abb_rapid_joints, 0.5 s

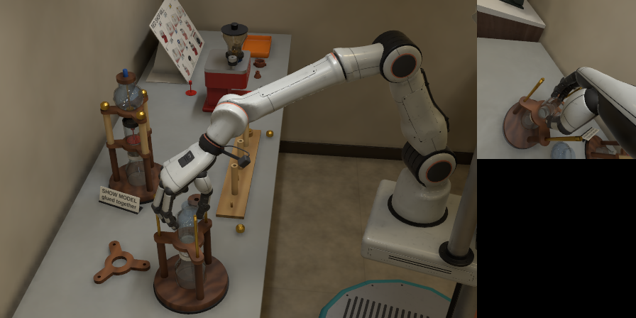R joints -33 19 93 4 37 -30, 606 407 251, 1 1 -100, 72 70 1, 49, tips 22 30 176, 34 100 178, 9 100 177, -15 61 79, -31 59 72. Torso joints 471. Base. Camera 75 1395 1244, 29 -75 -59, -93 -36 -1
MoveAbsJ [-32.7,18.6,92.7,3.5,37.0,-29.9], vmax, fine, tool0;
g_MoveTo 48.5;
Set_thumb [21.7,30.3,176.3];
Set_index [33.9,100.0,178.0];
Set_middle [9.1,100.2,177.3];
Set_ring [-14.7,60.6,79.4];
Set_little [-31.0,59.2,72.0];
Set_torso [471.0];
Set_base [0.0,0.0,0.0];

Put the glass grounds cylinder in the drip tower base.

MoveAbsJ [-32.7,18.9,93.1,4.0,36.3,-30.0], vmax, fine, tool0;
g_MoveTo 33.7;
Set_thumb [22.4,45.2,173.8];
Set_index [32.7,91.3,176.2];
Set_middle [9.0,93.6,175.6];
Set_ring [-14.3,60.4,79.7];
Set_little [-30.3,59.1,72.0];
